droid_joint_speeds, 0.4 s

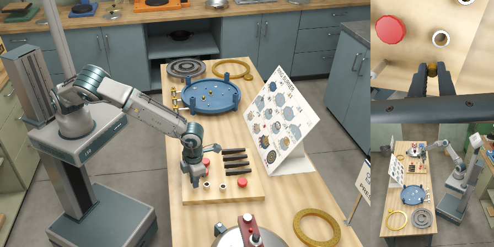R joints 24 54 37 82 -36 56 -29, 661 -22 62, 0 0 -100, 77 -64 0, 15. Torso joints 556. Base. Camera 1044 -694 922, -41 68 -60, 87 49 -5

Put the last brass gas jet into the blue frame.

[-0.01, -0.24, 0.22, 0.23, -0.01, 0.09, -0.41, 1.00, 0.000, 0.000, 0.000, 0.000]
